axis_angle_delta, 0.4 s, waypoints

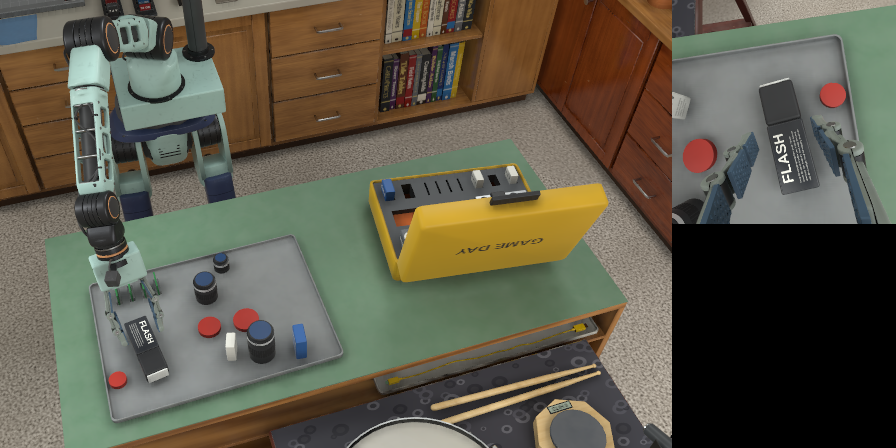R 719 -166 966, 41 7 -91, 16 -99 -1, 65. Base. Camera 1698 -93 2294, -63 23 -74, 32 95 2

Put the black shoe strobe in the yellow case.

position: 0.0 0.0 -3.8; rotation: -0.61 -0.70 -0.37 0.8
base: 0.0 0.0 0.0
